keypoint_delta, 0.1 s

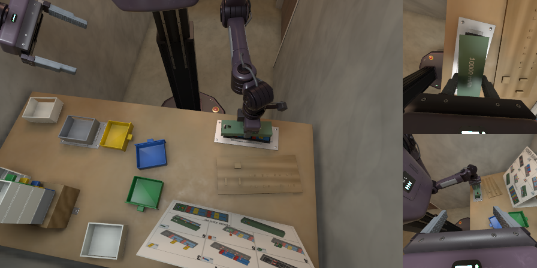R -303 357 380, 81 59 3, -10 19 -98, 110. L 133 726 337, -1 100 0, -5 0 -100, 52. Base. Camera 806, -4 92 40, 100 5 0

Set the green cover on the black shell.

R500500500499500500499500500 L507517502496500511508500490 B500500500
